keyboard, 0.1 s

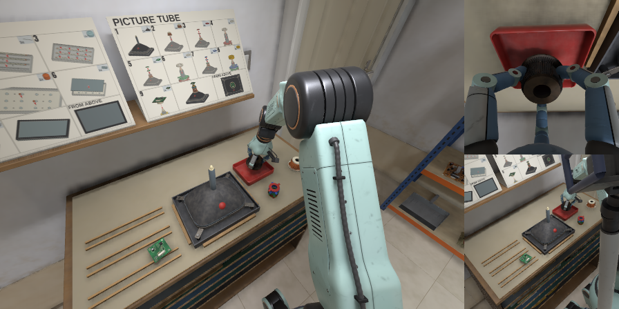R 102 581 608, -12 97 19, -99 -12 -4, 46, tips 0 -31 146, 28 16 146, -26 15 145. Base. Camera 662, 0 67 74, 100 0 0

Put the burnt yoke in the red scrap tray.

> f4 w1 k1 l1 x15
